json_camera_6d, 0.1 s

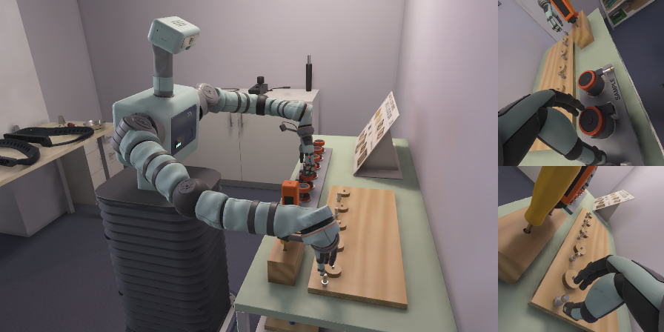R 185 242 882, 5 92 40, 53 -36 77, 30, tips 13 18 104, 20 61 105, 5 61 105. L 215 -1 1387, 1 85 53, -24 -51 82, 66, tips 13 0 105, 20 -78 106, 5 -79 106. Base. Camera 661, -5 -92 -40
{"right": {"position": [0.185, 0.242, 0.882], "rotation": [-0.847, -0.174, 0.502, 0.529, -0.362, 0.767], "gripper": 0.030, "thumb": [0.013, 0.018, 0.104], "index": [0.020, 0.061, 0.105], "middle": [0.005, 0.061, 0.105]}, "left": {"position": [0.215, -0.001, 1.387], "rotation": [-0.972, 0.136, -0.193, -0.236, -0.515, 0.824], "gripper": 0.066, "thumb": [0.013, 0.000, 0.105], "index": [0.020, -0.078, 0.106], "middle": [0.005, -0.079, 0.106]}, "base": [0.000, 0.000, 0.000]}

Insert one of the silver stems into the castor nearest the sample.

{"right": {"position": [0.187, 0.259, 0.889], "rotation": [-0.847, -0.174, 0.502, 0.529, -0.362, 0.767], "gripper": 0.021, "thumb": [0.013, 0.023, 0.104], "index": [0.020, 0.057, 0.105], "middle": [0.005, 0.056, 0.105]}, "left": {"position": [0.214, -0.001, 1.387], "rotation": [-0.972, 0.136, -0.193, -0.236, -0.515, 0.824], "gripper": 0.066, "thumb": [0.013, 0.000, 0.105], "index": [0.020, -0.079, 0.105], "middle": [0.005, -0.079, 0.106]}, "base": [0.000, 0.000, 0.000]}
